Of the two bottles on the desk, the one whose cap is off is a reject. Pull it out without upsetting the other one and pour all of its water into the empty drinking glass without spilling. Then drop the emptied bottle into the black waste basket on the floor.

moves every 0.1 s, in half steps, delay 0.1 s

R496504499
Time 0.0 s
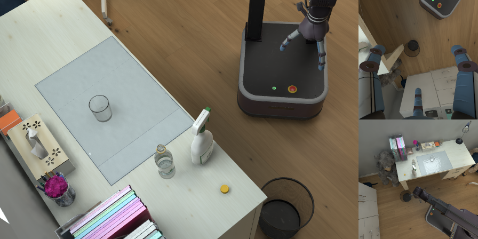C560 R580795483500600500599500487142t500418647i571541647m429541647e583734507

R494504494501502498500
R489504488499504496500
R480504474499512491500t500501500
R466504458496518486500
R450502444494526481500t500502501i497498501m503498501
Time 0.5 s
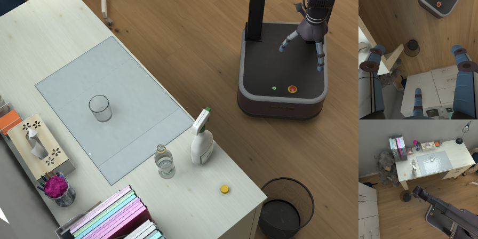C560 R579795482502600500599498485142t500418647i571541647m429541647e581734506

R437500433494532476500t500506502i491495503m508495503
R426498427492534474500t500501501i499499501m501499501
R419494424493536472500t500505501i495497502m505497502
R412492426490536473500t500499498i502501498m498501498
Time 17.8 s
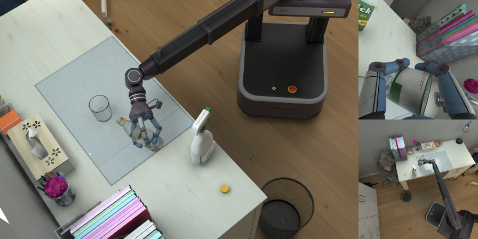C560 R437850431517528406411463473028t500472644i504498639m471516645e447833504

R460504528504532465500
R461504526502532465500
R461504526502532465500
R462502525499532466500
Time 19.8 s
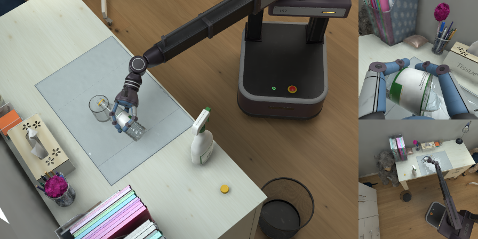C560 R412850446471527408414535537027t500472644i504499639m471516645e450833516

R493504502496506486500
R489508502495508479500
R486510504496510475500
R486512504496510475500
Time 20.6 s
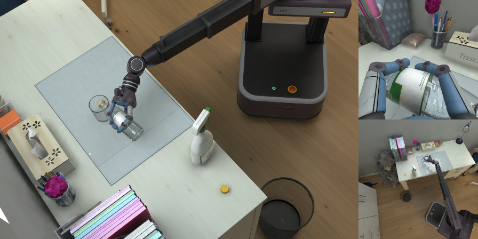C560 R409851447469529409426553542027t500472644i504499639m471516645e449833516

R494494498493506491500
R494494498492504493500
R497494497492504493500t500508498i490498496m522488493
R495494496492504493500t500508498
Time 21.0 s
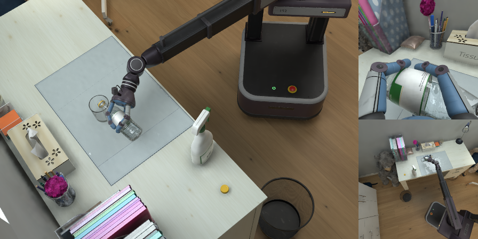C560 R408849446467526409431559542025t500474644i503498639m471516645e448833516

R496494499494504494500i490498495
R496494499494504494500
R496494499494504494500t500509497i489498494m523487492
R494494498494504494500
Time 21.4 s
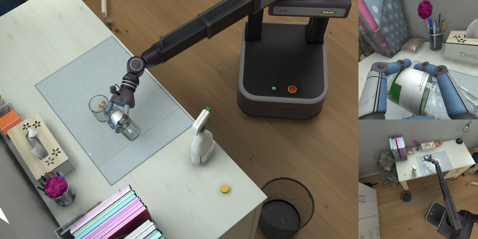C560 R407848446466524409434564541025t500475644i502497640m471516645e448833516

R494494498494502494500
R494494500494502494500
R494494500494504494500
R494494500493504495500
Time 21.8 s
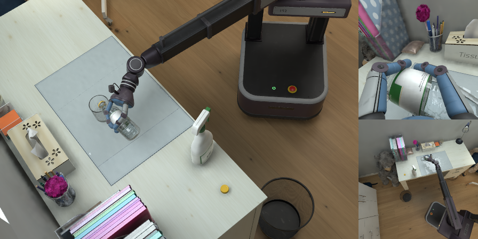C560 R406846446466521409438568539024t500475644i501497640m471516645e448833516

R494494498491504495500
R494494500492504493500
R494494500494504494500
R494492500494502494500
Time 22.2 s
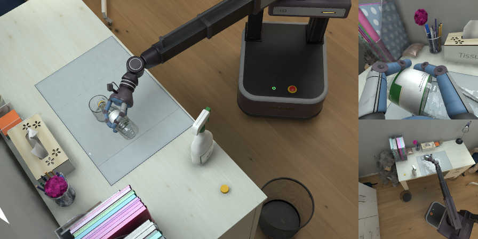C560 R406845445464518408440571538024t500475644i501497640m471516645e448834516

R496492501494502494500
R494494500494504494500
R494496500494504494500
R494494500493504495500
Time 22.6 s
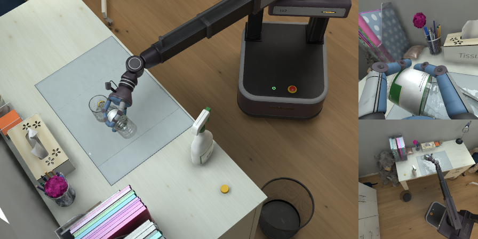C560 R404843446463516408444575535024t500476644i501497640m471516645e448833516

R493494502493504495500
R493494502491504495500
R493494502492502493500
R493494502492502493500
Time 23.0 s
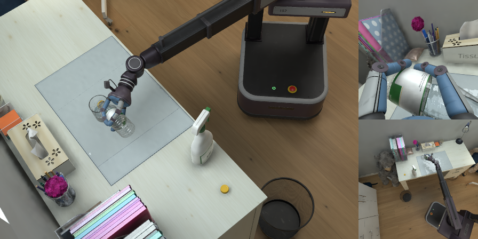C560 R403841446461513409447578533024t500476644i501497640m471516645e448833516

R493494502492504493500
R493492502492504493500
R491492501492504493500
R489490502490504492500
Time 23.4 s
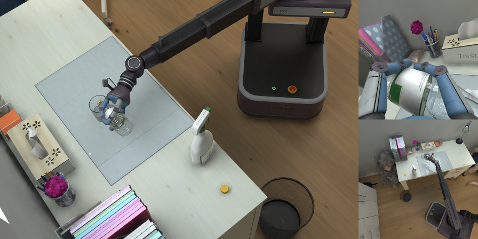C560 R402840446460510409451582530024t500476644i501497640m471516645e447834516

R488490504491506490500
R487488506489506490500
R487488508487506489500
R484488509485506488500
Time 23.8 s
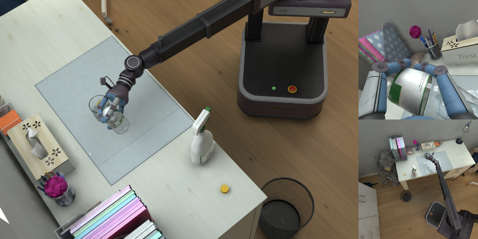C560 R400837447458507410457586527024t500476644i501497640m471516645e447833516

R484488509485506488500
R484488509485506488500
R484490509487506489500
R487492508488506492500
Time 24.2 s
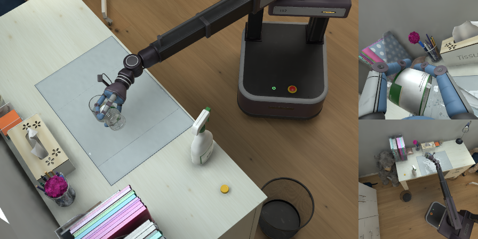C560 R398835448455502411464591521024t500476644i501497640m471516645e446833517

R492496506
hold
R497502501498500499500
hold
